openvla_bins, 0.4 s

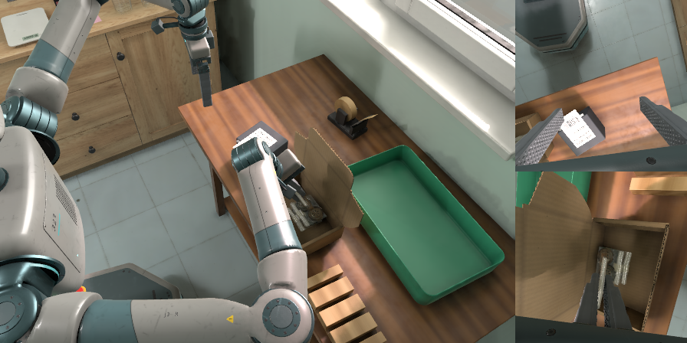R 103 57 1079, 44 33 83, -76 63 15, 9. L -155 -239 1154, 0 60 80, -30 -76 57, 128. Camera 1035, 0 -60 -80

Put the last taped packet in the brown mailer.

142 134 148 128 128 128 0 128 128 128 128 128 128 255
